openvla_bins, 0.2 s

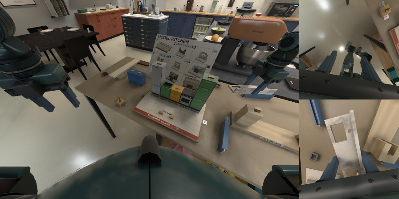R 505 -58 497, 0 68 74, -5 74 -68, 55. L -267 17 308, 0 68 74, 97 -18 17, 62. Base. Head 0 47. Camera 464, 0 -68 -73

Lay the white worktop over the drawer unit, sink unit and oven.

101 107 110 128 92 88 106 128 128 128 128 128 128 143 128 128 128 128 128
